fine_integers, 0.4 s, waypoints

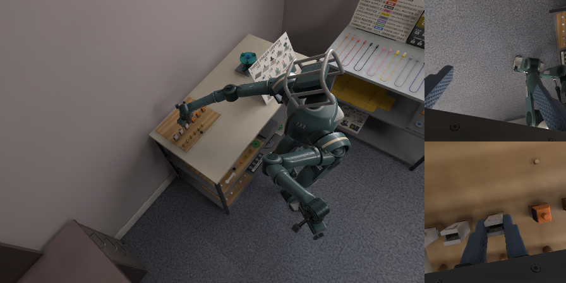R 644 -458 65, 13 -22 -97, -86 -51 0, 22. L 314 475 379, 0 0 -100, 0 -100 0, 110. Base. Camera 610 650 1548, -5 -52 -85, -93 34 -15
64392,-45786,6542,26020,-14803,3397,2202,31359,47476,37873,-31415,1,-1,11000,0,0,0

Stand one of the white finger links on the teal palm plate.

64354,-45817,7840,26011,-14801,3390,1177,31379,47459,37853,-31415,1,-1,11000,20,6,1
